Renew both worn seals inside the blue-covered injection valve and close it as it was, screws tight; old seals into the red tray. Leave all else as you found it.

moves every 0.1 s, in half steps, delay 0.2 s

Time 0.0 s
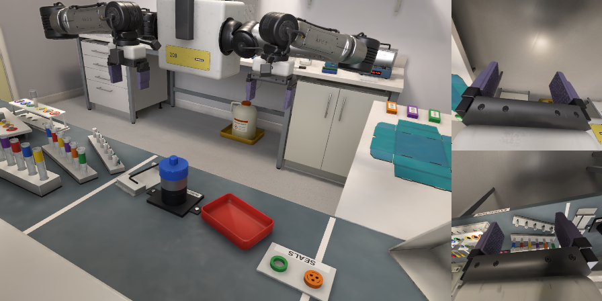C527 R431568469500600500588500452094e364534515 L530567445500600500412500548094e599538485

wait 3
L500502500500498500500
L500504500501498503500
L500506500501496503500
L500506500501496503500
L500506500503494503500
Re501500498 L500508500503494505500e499522502
L498510499503494505500e498530499
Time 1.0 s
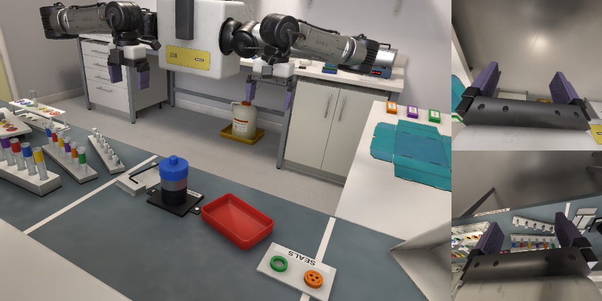C527 R431568469500600500588500452094e364534515 L530568445499600501411498545094e599540486

L494510500503494505500e500524500
L491514501504494506500e495524496
L488512498504494508500e497526497
L486514498504494508500e492530493
L482514498506494508500e490528491
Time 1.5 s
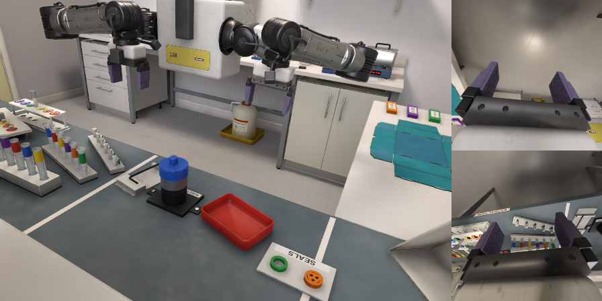C527 R431568469500600500588500452094e364534515 L529571445494600504409493540094e599545486

L477514499506496508500e485530487
L473514499504498508500e482528484
L467510498504498506500e480526479
L463510498504498506500e476524475
L459508497504500506500e473522472
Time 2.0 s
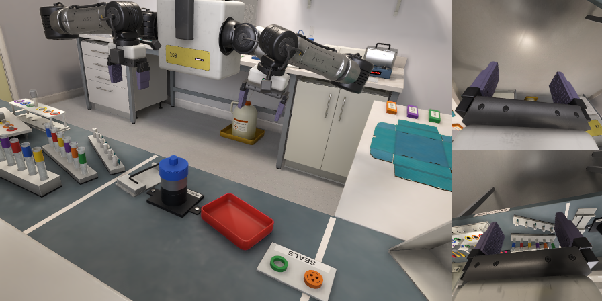C527 R431568469500600500588500452094e364534515 L524574445487599508408485536094e596553483

L456508498504502506500e473520472
L454504498504502506500e470516469
L450500498503504503500e467512466
L450496498501504503500e463508465
L448494500500506500500e464500463
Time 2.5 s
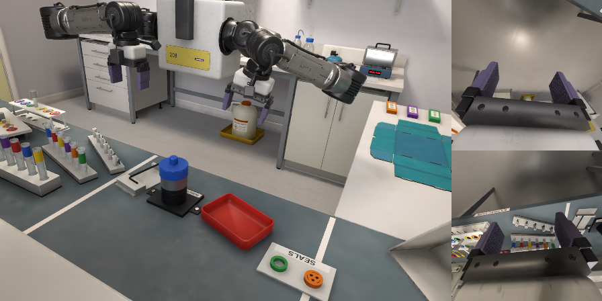C527 R431568469500600500588500452094e365534515 L515576444482598512409479535094e589559476

L449494500500506500500e464494463
L451490501499506497500e462488462
L454488500497506497500e459484463
L454486500497506497500e463482467
L458486501496504494500e464480469
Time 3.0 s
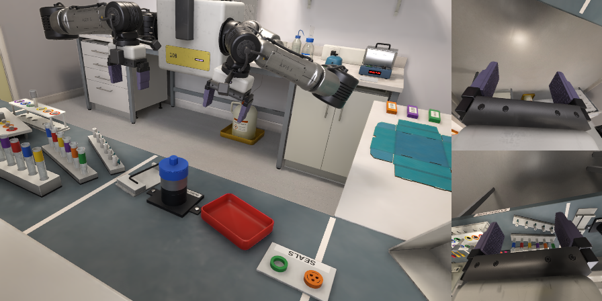C527 R431568469500600500588500452094e365534515 L500575444483598513411479540094e579558466

L461484502496504494500e464470469
L464484501494506494500e465472472
L468484500494504494500e470468475
L472484501494504492500e471466478
L477484501494502492500e475468481
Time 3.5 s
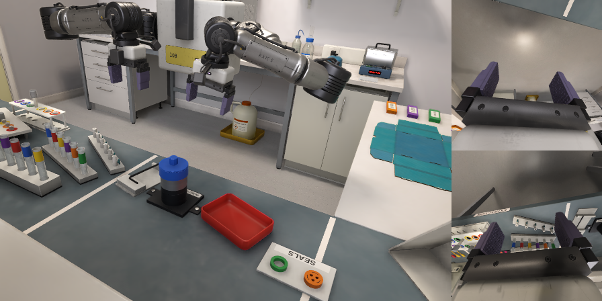C527 R431568469500600500588500452094e364534515 L489571444489599510412485545094e569552457

L479484499494502494500e478472484
L482486498494502494500e479468487
L485488499494502494500e480470489
L487488500494500494500e486474491
L490492499495500496500e485480493
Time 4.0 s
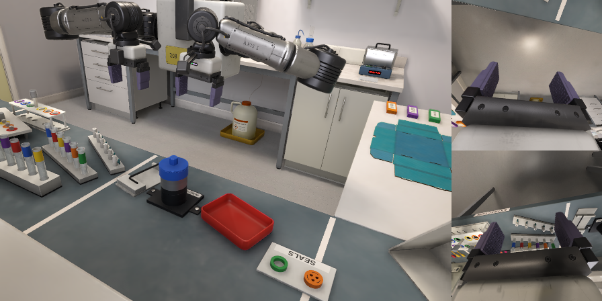C527 R431568469500600500588500452094e365534515 L483567444495600505412494547094e563544453

L494494498497500497500e491486495
L496494499497500497500e491488495
Le494494498
L497498501
hold
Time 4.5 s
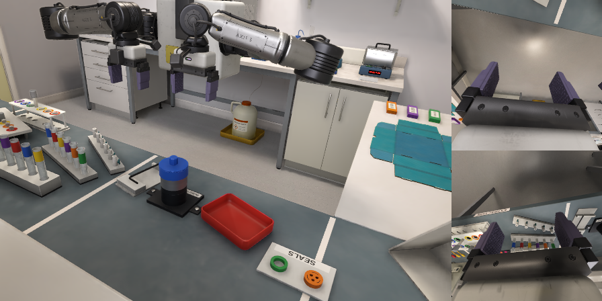C527 R431568469500600500588500452094e364534515 L481565444500600500412500547094e559539451

hold
hold
hold
B500505500
B500514499
B500526498
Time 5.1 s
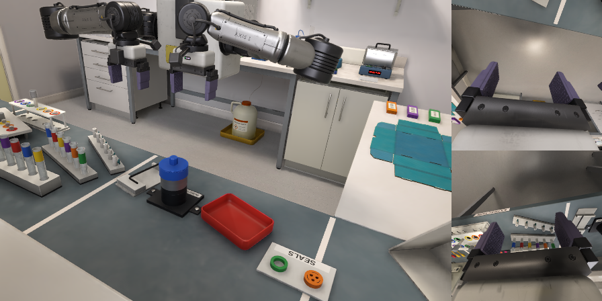C527 R431568469500600500588500452094e364534515 L480565444500600500412500548094e559539451

B500536498
B499546498
L503498497 B499553497
B500559497
B500565497
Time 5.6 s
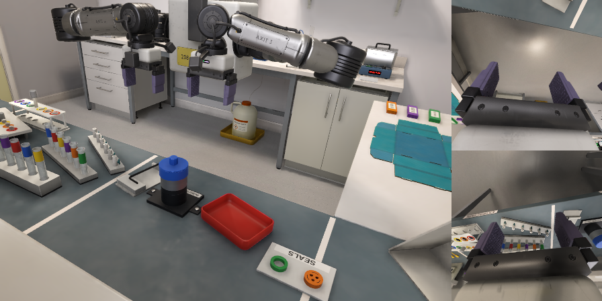C527 R446568462500600500588500452094e377534509 L494565436500600500412500548094e571539444

B499569496
B498570496
B498570496
B499568496
B499565496
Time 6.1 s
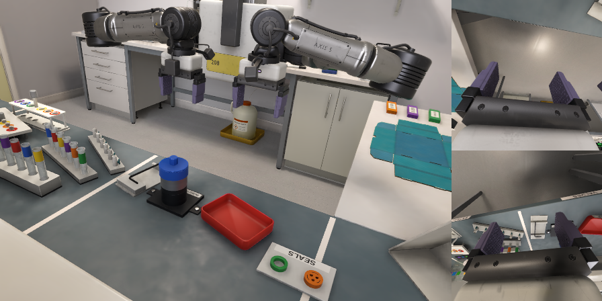C527 R472568447500600500587500451094e406534494 L521565421500600500413500549094e600539426

B498560497
B498553498
B498546498
B499537498
B499527498
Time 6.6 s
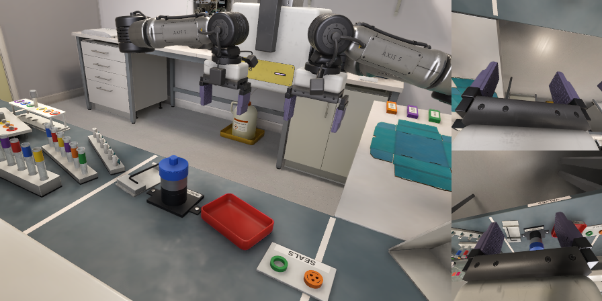C527 R503568431500600500586500450094e435534479 L551565404500600500414500550094e627539410

B499517499
hold
hold
hold
hold
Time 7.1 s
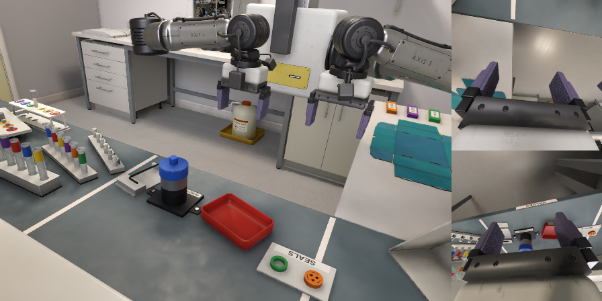C527 R511568426500600500586500449094e446534474 L559565399500600500414500551094e638539403

hold
hold
hold
hold
R487498502500500500460 L485500499500500500460
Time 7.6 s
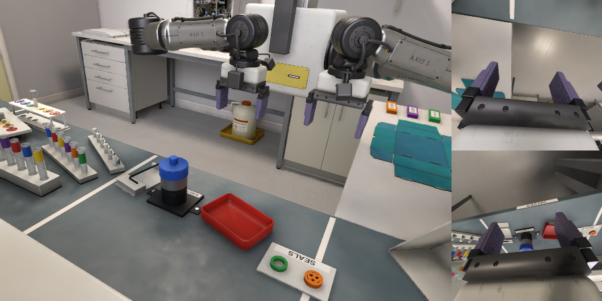C527 R511568426500600500586500449094e445534474 L559565399500600500414500551094e638539403

R469496505500500500460 L470500496500500500460
R441490508500500500460 L439500493500500500460
R414486512 L415500491500498500460
R399484513500498500460e464500532 L398500492500498500460e405476475
R394484516500498500460e440496560 L392500490500498500460e403472481
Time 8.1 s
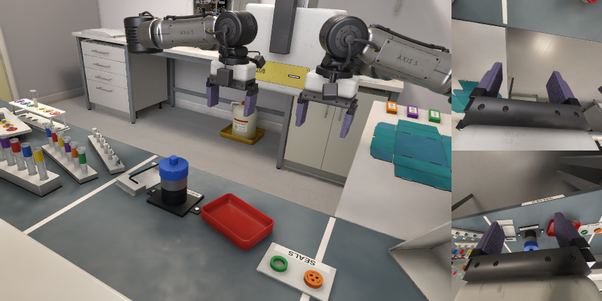C527 R502567427500600500586500449086e441534477 L550565398500600500414500550077e631539401

R396486516500498500460e443490563 L394500488500498500468e399478486
R394484516500500500464 L392502490e398494492
R394484514500500500500 L392500490e398496498
R394482514 L392500490e398494504
R394484516500498500500 L392500488499498502500
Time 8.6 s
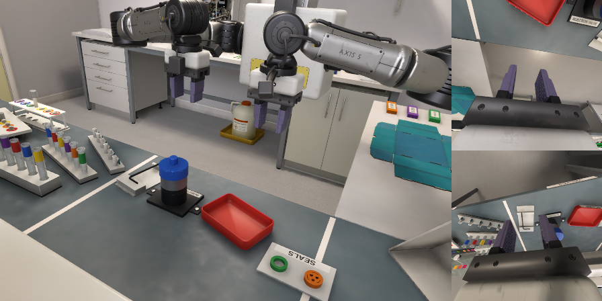C527 R475562431500600500587500450041e427533493 L522565396500600501413500549032e605534396

R394482516e467474561 L392500488
R394484516e473470556 L392502490
R396482514 L394500490498498499500
R396484514 L404500490
R396484514499498502500 L421500491
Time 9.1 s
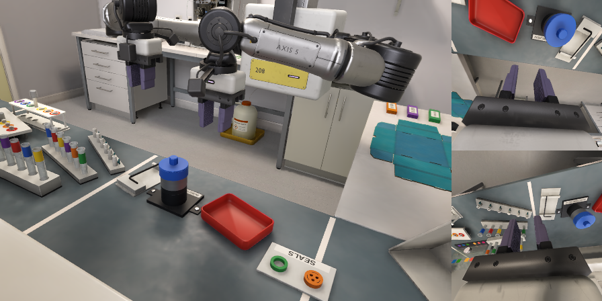C527 R447558435500600500587500451028e417529508 L494565393500600501412500548032e577533400

R396484514 L445500495499500502500
R398486515500498500500 L466500495
R406488516 L485500495
R421488516e494490517
R446492510
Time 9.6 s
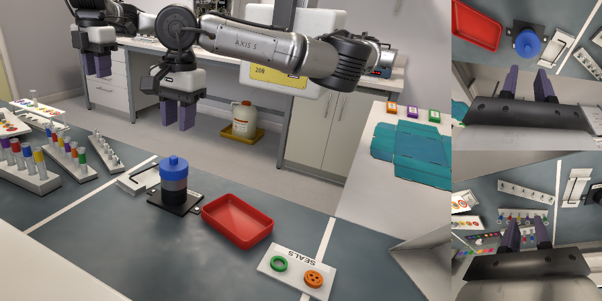C527 R419554439501600500588499452028e413528518 L478565391500600500412500547032e557532408

R468496500
R487498496
hold
hold
hold
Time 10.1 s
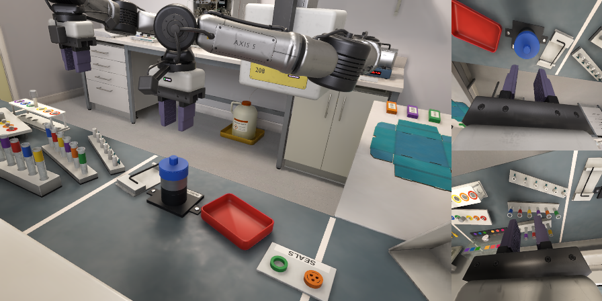C527 R409552441501600500588500452028e413527520 L478565391500600500412500547032e557531408

L498512493
L496526486
L495550482
L495566484
L496570488e495532503
L496558494e499524502
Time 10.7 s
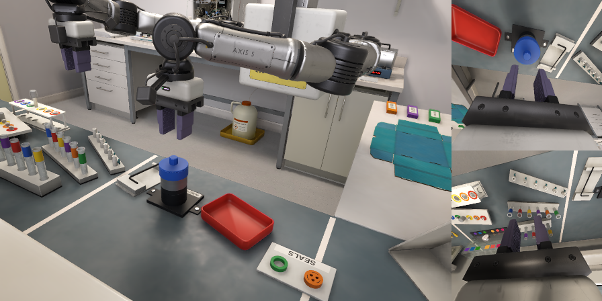C527 R409552441500600500588500452028e413527520 L477570389500600500412500547032e556534408

L499538496
L501522498
L500510500
hold
hold
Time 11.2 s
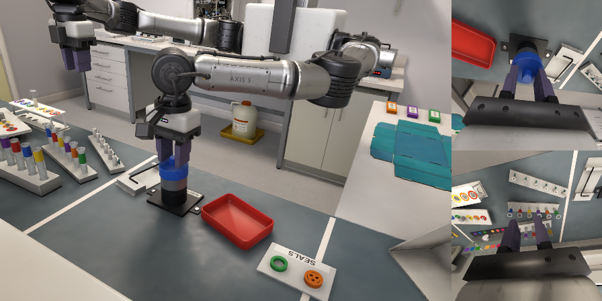C527 R409552441500600500588500452028e413527520 L477583387500600500412500547032e555541409

L500500500500498500468
hold
L500500500500500500500
hold
hold
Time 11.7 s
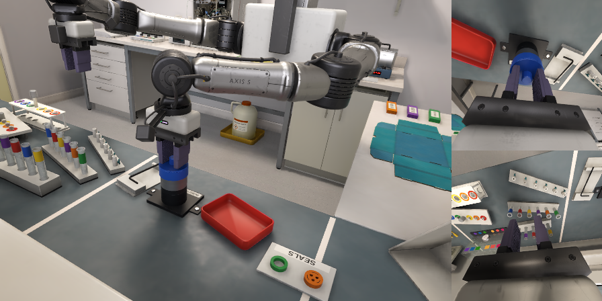C527 R409552441500600500588500452028e413527520 L476584387500600500411500546027e555541409

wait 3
L501492498
L501484498
R500500500 L501474498
L501468498
L507472498
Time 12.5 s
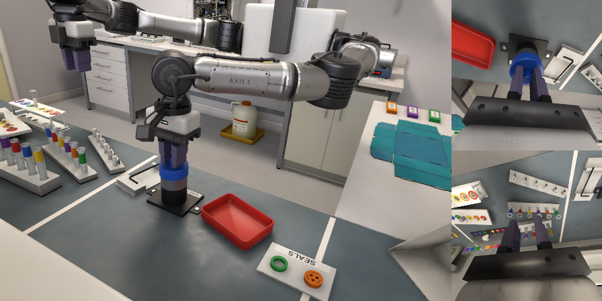C527 R409552441500600500588500452028e413527520 L476583387500600500412500547016e555541409

L518470497
L548476488
L578488479
L599502474e598500458
L604510473
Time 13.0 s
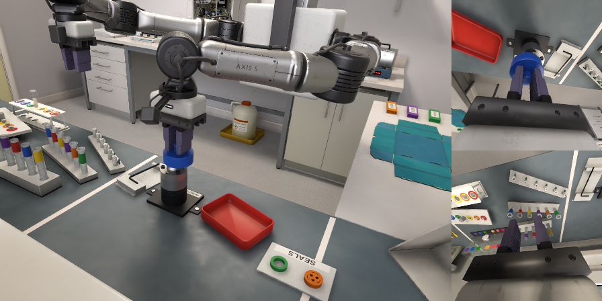C527 R409552441500600500588500452028e413527520 L481575386500600500412500547016e560537406

L604514473
L604516473
L604520473
L604524473
L601530474e592512496
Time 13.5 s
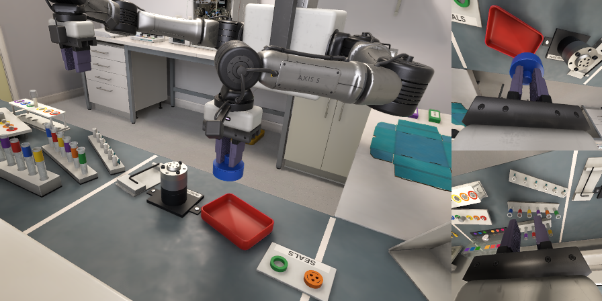C527 R409552441500600500588500452028e413527520 L507577379500600500412500547016e587539397

L599532474e592510501
L597538475e589516506
L594546476e583524510
L585548479e573518514
L571560481e559522513
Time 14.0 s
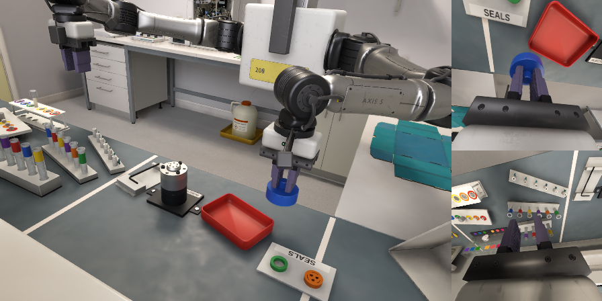C527 R409553441500600500588500452028e413528520 L534586372500600500412500547016e612544397

L544558489e537522510
L520552496e515520505
L505536497
L503522497
hold
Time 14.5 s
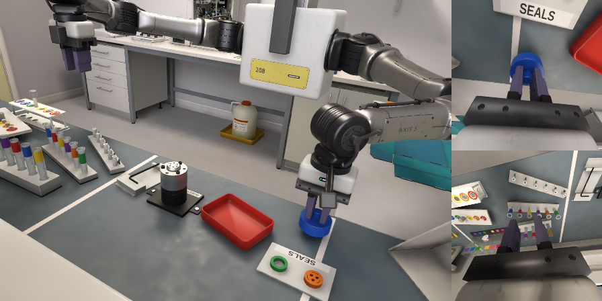C527 R409552441500600500588500452028e413527520 L549600368500600500412500547016e625549399

hold
L500502500
hold
L500502500500500500512
hold
hold
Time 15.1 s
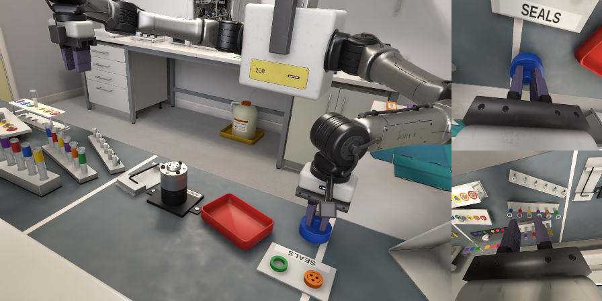C527 R409552441500600500588500452028e413527520 L550602368500600500412500547016e625550400

hold
hold
hold
L498484499
L495466503500500500508
L478448510
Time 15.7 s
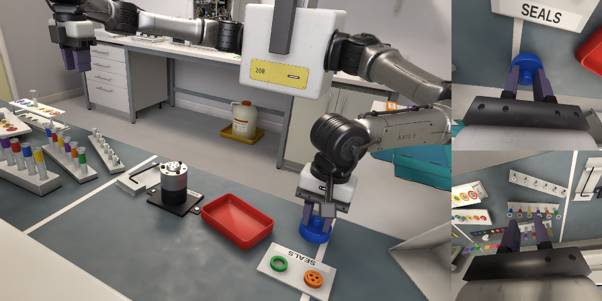C527 R409552441500600500588500452028e413527520 L550602368500600500412500547028e625550400

L455440521500502500500
L428446533500504500500
L410458542500506500500
L400470547500506500500e415484489
L400474547500504500500e412484492
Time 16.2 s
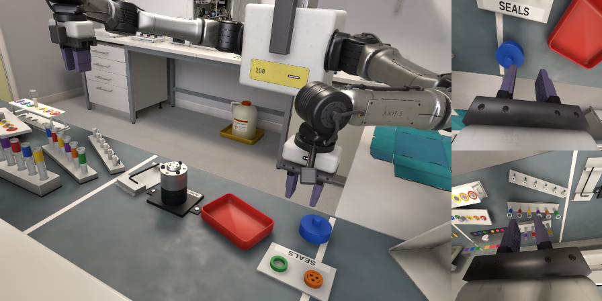C527 R409552441500600500588500452028e413527520 L539589373500600500412500548036e619546398

L398480547500504500500e406490497
L400486547500506500500e409494502
L398484548500506500500
L398490548500506500500
L397494550
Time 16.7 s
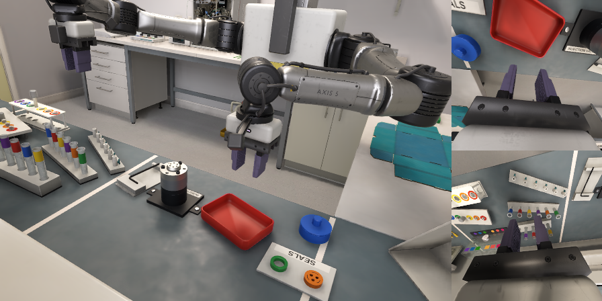C527 R409552441500600500588500452028e413527520 L512583385500600500415500553036e595543396

L397496550499504502500
L398500548499506502500e401496531
L398502547500506500500e399490538
L398508548500506500500
L398514548499506502500
